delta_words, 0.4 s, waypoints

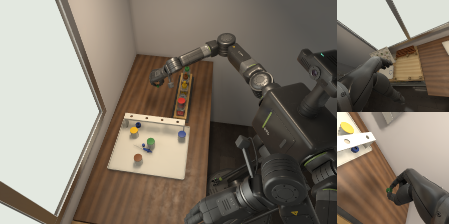R -66 965 958, 4 94 34, -100 5 0, 3, tips 15 33 124, 17 57 126, 6 45 63, -10 43 56, -22 42 51. L 104 594 140, 1 100 0, 96 0 28, 96, tips 15 12 123, 21 -106 124, 4 -106 125, -13 -107 122, -28 -104 102. Base. Camera 1154, 0 79 61, 100 0 0

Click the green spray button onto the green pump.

R right 64 down 4 away 76 cw 17 close 3t503513496i501488496m500500501r500500500l500500500 L right 0 B500500500
